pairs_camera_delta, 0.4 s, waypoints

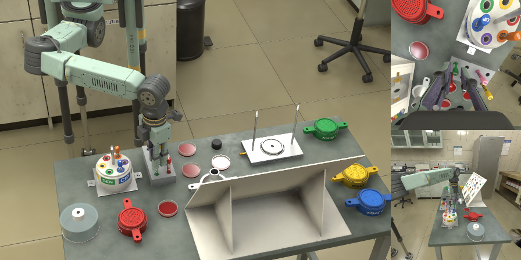R -111 81 1728, -2 74 67, -58 -56 59, 22. Camera 1317, 2 -74 -67

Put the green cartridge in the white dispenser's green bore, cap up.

position x=+0 y=+3 z=+3 rotation rx=-0.1 ry=-0.5 rz=-0.3 grip=-13
